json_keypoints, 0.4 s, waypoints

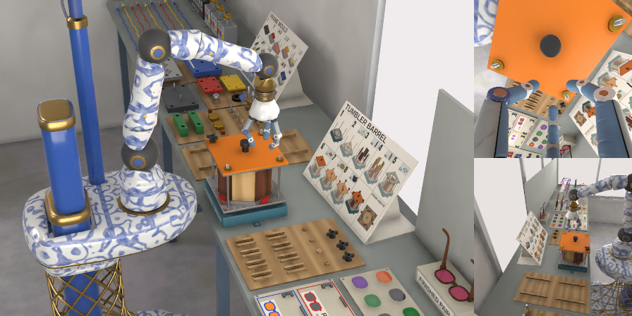R 434 -31 263, 0 1 -100, 100 -6 0, 50, tips 0 -33 147, 29 16 146, -28 17 146. Base. Camera -224 -1748 1349, 27 80 -53, 95 -32 0
{"arm": {"points": [434.2, -31.7, 382.5, 399.0, -28.7, 262.6, 468.8, -33.1, 262.4], "thumb": [0.0, -33.3, 146.7], "index": [28.6, 16.1, 146.2], "middle": [-28.2, 16.7, 146.3]}, "base": [0.0, 0.0, 0.000]}

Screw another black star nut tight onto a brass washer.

{"arm": {"points": [524.8, -137.0, 355.4, 492.4, -151.0, 235.4, 557.2, -123.1, 235.4], "thumb": [0.0, -33.8, 146.3], "index": [28.6, 16.3, 146.1], "middle": [-28.3, 16.8, 146.2]}, "base": [0.0, 0.1, 0.000]}
